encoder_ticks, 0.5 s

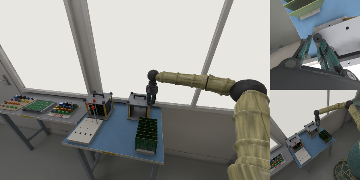R joints 110 54 71 97 101 86 -77, 774 -337 1064, -1 0 -100, 89 46 -1, 28. Torso joints 679. Base. Camera 138 -25 1555, 85 -23 -48, -26 -97 0
3294,2661,2852,3151,3201,3022,1173,28,679,0,0,2048

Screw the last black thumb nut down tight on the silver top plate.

3298,2653,2851,3172,3201,3018,1200,28,679,0,0,2048
